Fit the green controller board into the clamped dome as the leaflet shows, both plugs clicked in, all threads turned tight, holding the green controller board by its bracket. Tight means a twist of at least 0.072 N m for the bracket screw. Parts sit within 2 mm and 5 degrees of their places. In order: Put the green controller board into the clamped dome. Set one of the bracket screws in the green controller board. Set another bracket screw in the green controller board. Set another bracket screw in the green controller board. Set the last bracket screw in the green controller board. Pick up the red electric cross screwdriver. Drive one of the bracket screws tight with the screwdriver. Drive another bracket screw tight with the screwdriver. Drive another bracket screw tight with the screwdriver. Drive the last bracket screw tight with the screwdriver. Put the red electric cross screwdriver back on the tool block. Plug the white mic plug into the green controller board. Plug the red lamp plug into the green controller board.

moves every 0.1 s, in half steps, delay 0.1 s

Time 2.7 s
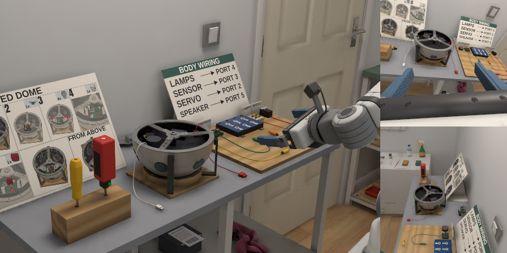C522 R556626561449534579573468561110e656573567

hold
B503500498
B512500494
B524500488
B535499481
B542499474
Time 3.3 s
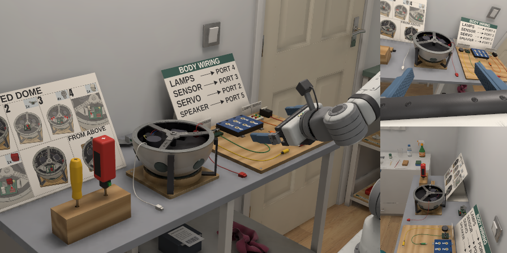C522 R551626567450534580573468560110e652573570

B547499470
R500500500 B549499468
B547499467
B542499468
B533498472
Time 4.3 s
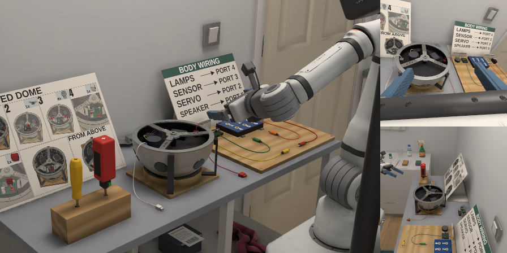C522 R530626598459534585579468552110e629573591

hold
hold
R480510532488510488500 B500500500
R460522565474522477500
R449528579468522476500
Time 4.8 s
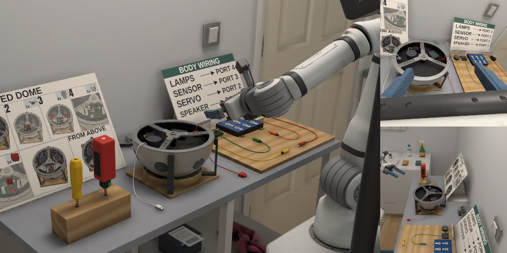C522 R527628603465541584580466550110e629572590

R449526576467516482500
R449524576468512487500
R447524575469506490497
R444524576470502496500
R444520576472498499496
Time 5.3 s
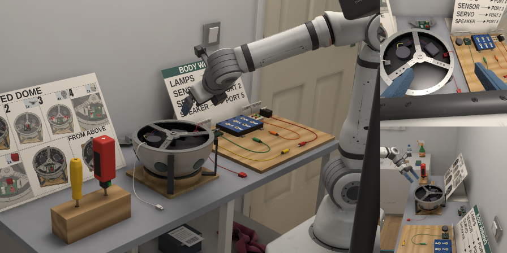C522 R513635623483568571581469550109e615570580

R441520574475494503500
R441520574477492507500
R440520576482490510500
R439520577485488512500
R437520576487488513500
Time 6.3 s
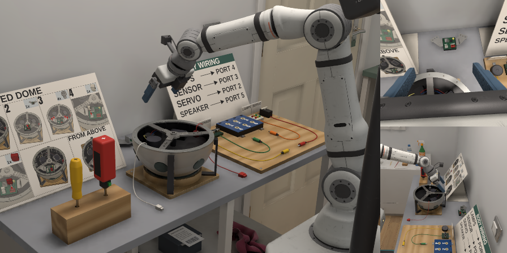C522 R482644662460580545574499568103e586573591

R494500506
hold
hold
hold
R480522532498500496500
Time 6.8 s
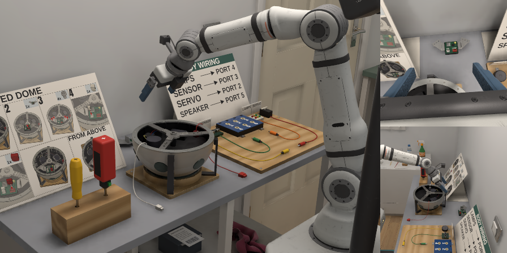C522 R481645663458579545573500568103e584573593

R460546565493500493500
R450560585491500492500
R453554581493498493500
R455552578493498493500
R455560578493500493500
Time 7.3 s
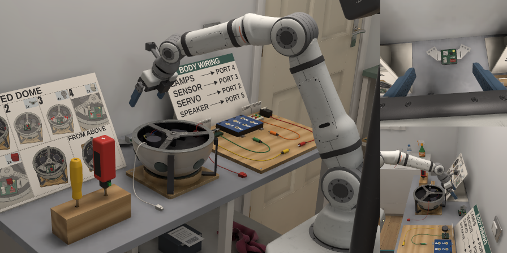C522 R471656680462584539572500569103e569581605

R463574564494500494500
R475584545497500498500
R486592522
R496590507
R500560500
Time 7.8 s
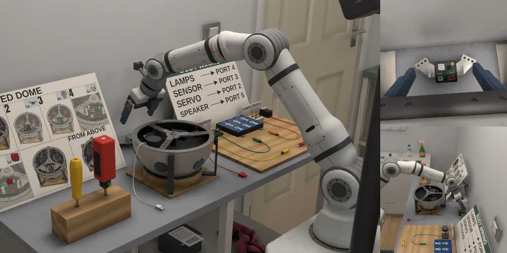C522 R463678693466587536573501569103e555595619

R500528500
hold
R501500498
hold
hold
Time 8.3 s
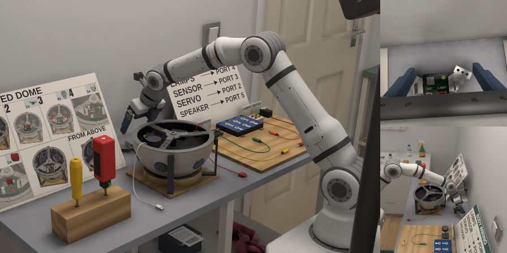C522 R463684693465587536573501569103e553597620

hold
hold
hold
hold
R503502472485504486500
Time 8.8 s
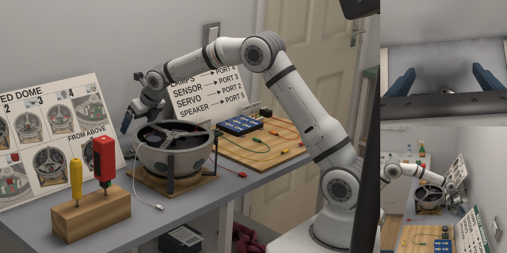C522 R463684693465586536573501569103e553597620

R506504440471508475500
R504504425465508469500
R505504423463508468500
R504504428464508471500
R505504435467508473500
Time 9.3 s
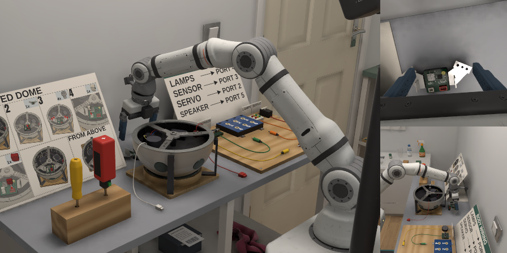C522 R465685677488598513577501564103e547601620

R504502455478506482500
R501500479489502491500
R501498491496500495500
hold
hold
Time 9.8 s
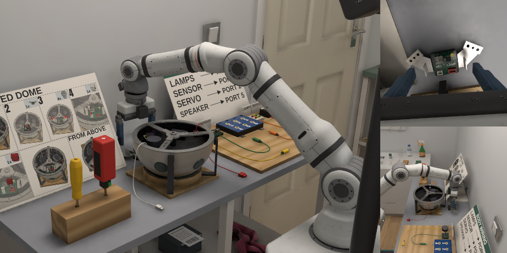C522 R465685669500600500579500561103e542606621

hold
R503512499497494498500
R507526497495490497500
R509532496493488496500
R508528495494488494500
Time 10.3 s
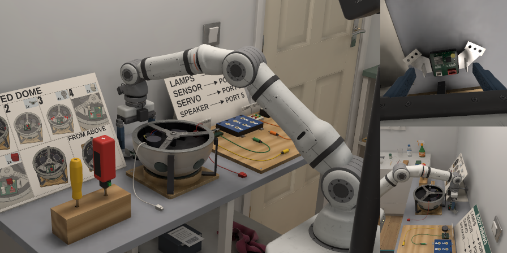C522 R466689669502600498576500565103e541608621

R504524498
R503518499
R503510499
hold
hold
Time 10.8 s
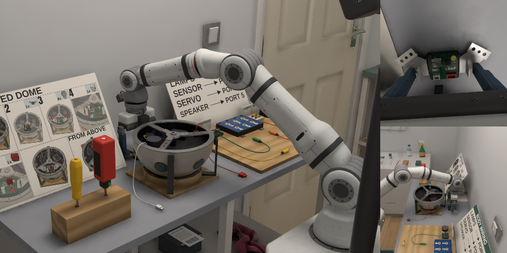C522 R467693669504600496573500568103e540610623

R500500500500500500460
R500498500500500500460
R500498500500500500460
R500500500500500500460
R500500500500500500460
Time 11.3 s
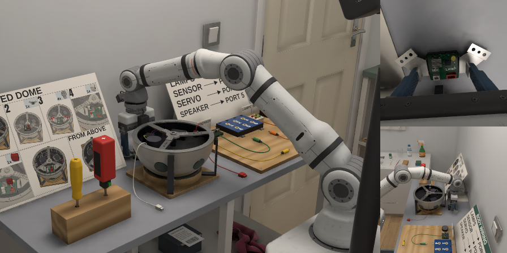C522 R467694669504600496573500568086e540610623

R500500500500500500490
R500500500500500500490
R500500500500500500490
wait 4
R500480500
R500456500
R500428500
R500414500
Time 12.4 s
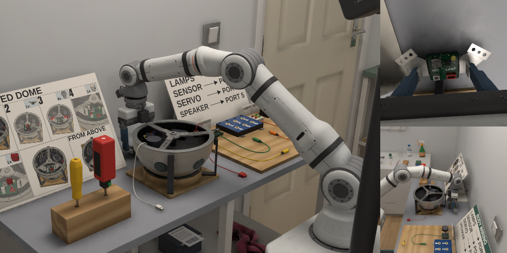C522 R467688669504600496573500568086e541609622

R500406500
R503406499
R504406498
R507408493
R516416477
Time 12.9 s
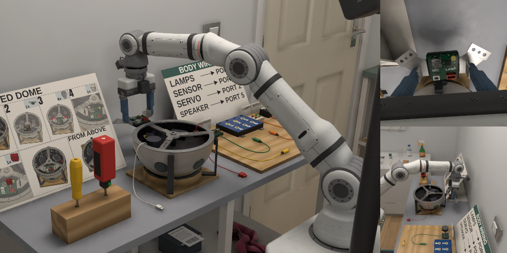C522 R467666669504600496573500568086e543606621

R531428461
R546454444
R555478433
R558494428
R560500429498500499500
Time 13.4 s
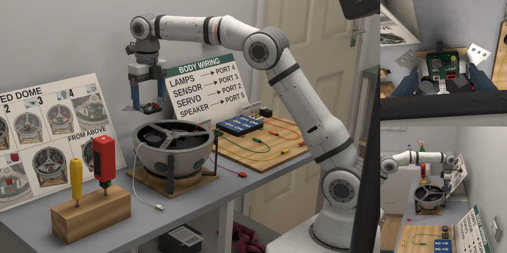C522 R477651655504600496573500568086e554592612

R560504429
R560504429499500497500
R561504427
R559504426
R558504428
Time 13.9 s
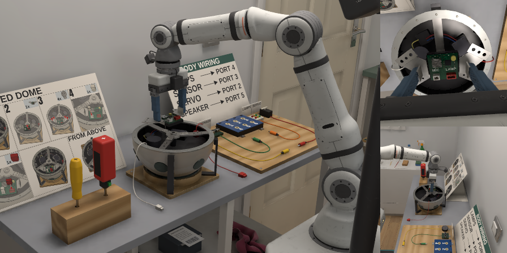C522 R493652636505600496573499568086e571579599

R556506431
R544516447
R528524466498498499500
R512520484
R507510493
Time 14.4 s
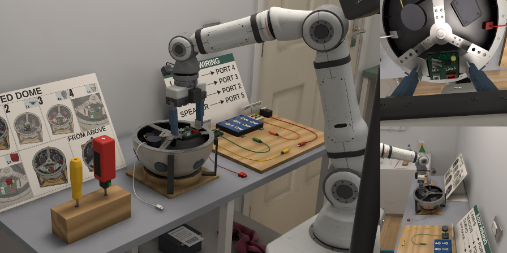C522 R505656623505600495573499569086e584573590

hold
hold
hold
R500504500
R500508500
R500510500
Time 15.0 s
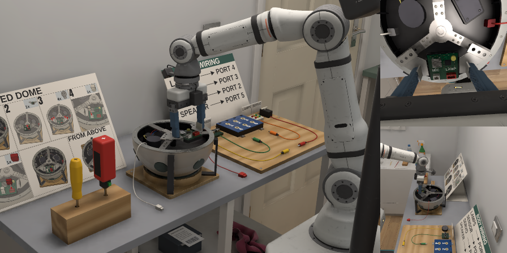C522 R505657622506600495573499569086e585573590

R502508501
R503508499
R503508499
R500510500
R500508500
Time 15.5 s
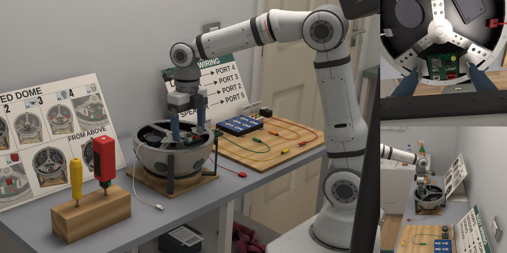C522 R506660622506600495573499569086e584573590

R500508500
R500508500501500503500
R500508500
R500506500500500500500
R500504500
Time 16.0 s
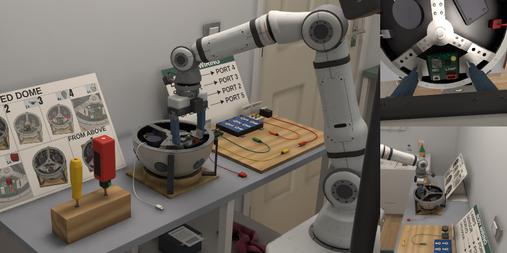C522 R506662622504600495573500569086e584573590

hold
hold
hold
R500500500500500500515
hold
hold
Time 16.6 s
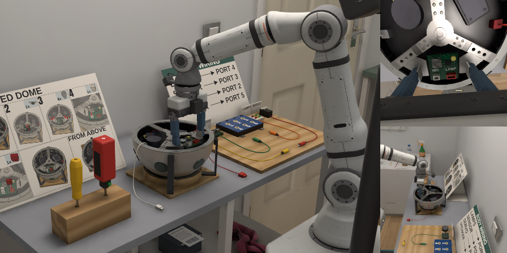C522 R505663622505600495573500569086e584573590

hold
hold
hold
R490458496
R475424492
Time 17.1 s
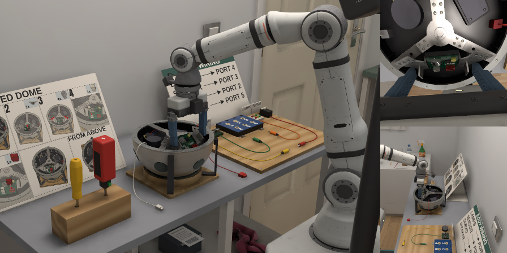C522 R506663622505600495573500569101e584573590

R443438482498500499500
R412480472496500495500
R392504466496500495500
R393508465497500498500
R395506464497500498500
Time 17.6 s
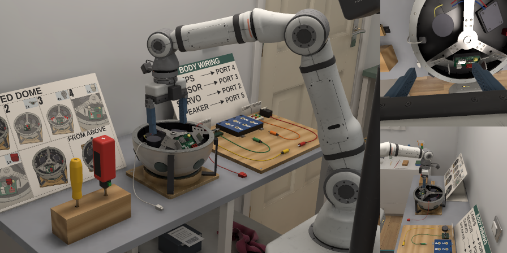C522 R488652617507600493573499569101e572577591

R394510466495500497488
R403522467
R418530466496502500466
R437536466496502500500
R451542470497500498460
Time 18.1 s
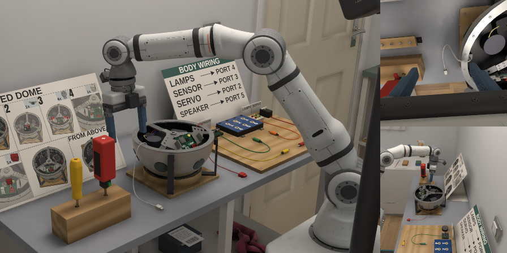C522 R463656607509599490573500569087e548591593

R458544472498500499466
R463546473498500499460
R467548473498500499462
R471548475498500499466
R483558478
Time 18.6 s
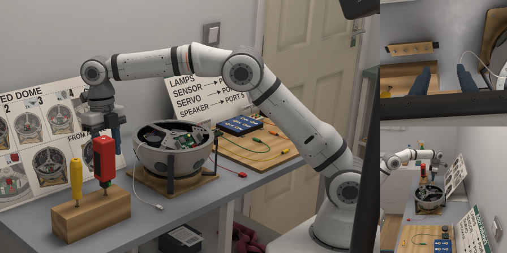C522 R452669600512599488573500568042e536601591

R495568481497500501500
R501550487
R501524494
hold
R501502498
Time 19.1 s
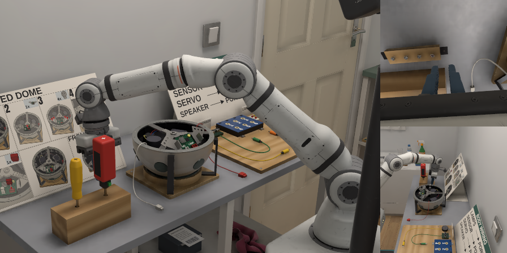C522 R449681595512598487573501568017e533604590

hold
hold
R492510498
R485524493
R482532491
R482530491
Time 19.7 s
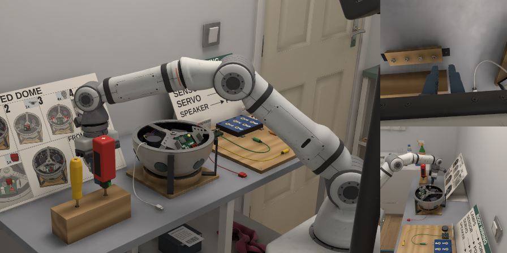C522 R448683595511598487573501568017e531606590

R485526491
R486524492500498500500
R491518495
R497512498
R500510500
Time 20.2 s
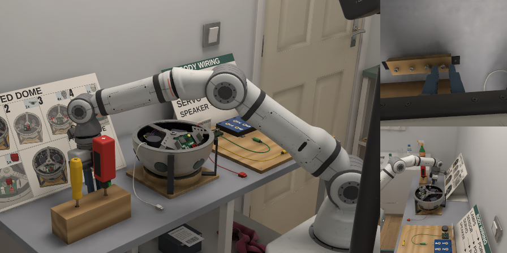C522 R444691593512598487572500569017e527611589

R500508500
R500506500
hold
hold
R500498500500500500482
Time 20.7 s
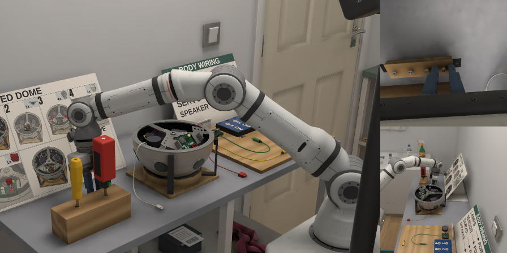C522 R444693593512598487572501569017e527612589

hold
hold
hold
hold
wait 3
R500484500
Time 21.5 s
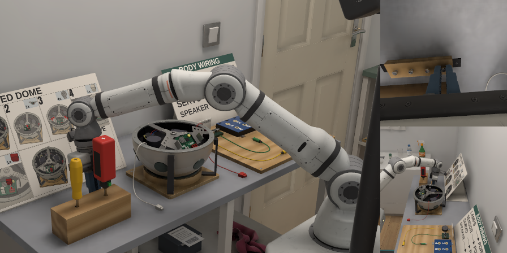C522 R444693593512598487572501569008e527612589

R502464501
R504432500
R511406505500502500500
R527398514500510500500
R542402523500518500500
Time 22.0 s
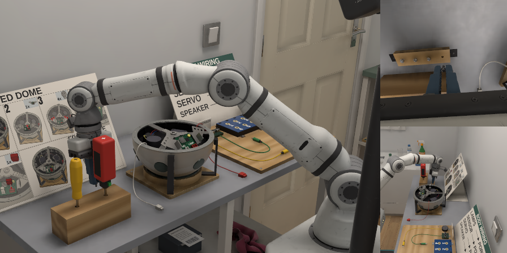C522 R445680593512598487573501569008e530608589

R552406530500520500500
R556410532501520498500
R565422535501522498500
R575436542501522498500
R586456548500522500500
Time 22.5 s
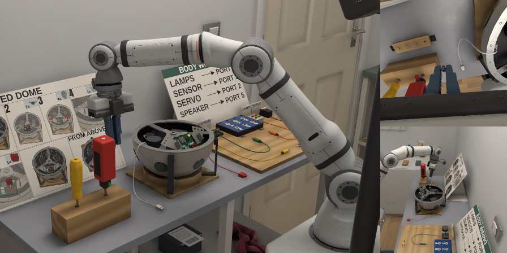C522 R458656601509599485584500554008e545593592

R592474552498522499500
R596490554498520499500
R592498552501520498500
R579514544501516498500
R560526532501512498500
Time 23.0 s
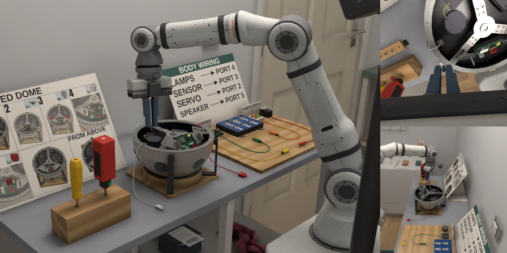C522 R482649614506598483593501537008e566580594

R532526517
R510516506
R499510502
hold
R500502500
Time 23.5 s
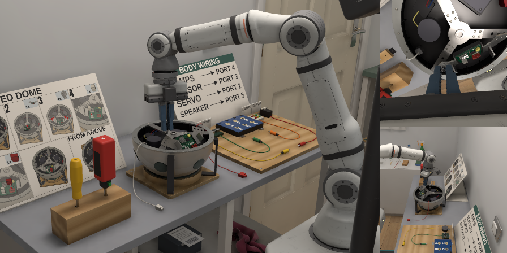C522 R490654619506598483595500532008e572578594

hold
hold
hold
R499504497
R499508497
R498510499
